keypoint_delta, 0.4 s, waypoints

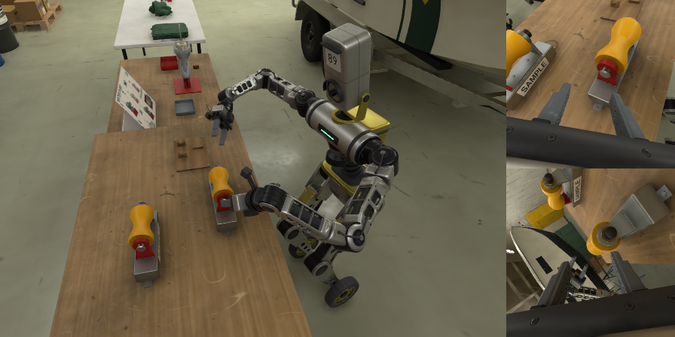R -131 760 1060, -12 38 -92, 34 88 32, 56. L -58 762 716, -55 64 54, 82 29 49, 55. Base. Camera 961, 0 65 76, 100 -1 0

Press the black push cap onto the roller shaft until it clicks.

done
